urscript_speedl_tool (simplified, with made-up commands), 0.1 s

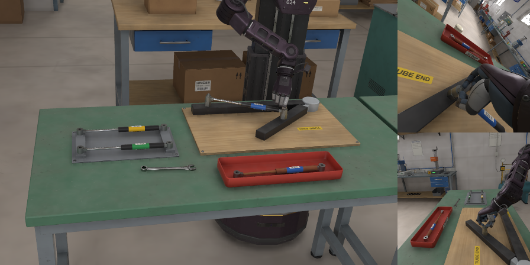R 356 775 1625, 1 100 1, -21 1 -98, 3, tips 14 27 89, 15 49 92, 6 36 56, -8 34 50, -18 33 45. Base. Camera 843, 3 48 88, 100 -6 0

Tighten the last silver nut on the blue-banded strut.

speedl(in_tool([-0.003, -0.005, 0.000, -0.01, 0.01, 2.22]), a=5)
rq_move(255)
set_thumb([0.000, 0.000, 0.000])
set_index([0.000, 0.000, 0.000])
set_middle([0.000, 0.000, 0.000])
set_ring([0.000, 0.000, 0.000])
set_little([0.000, 0.000, 0.000])
set_base([0.000, 0.000, 0.00])
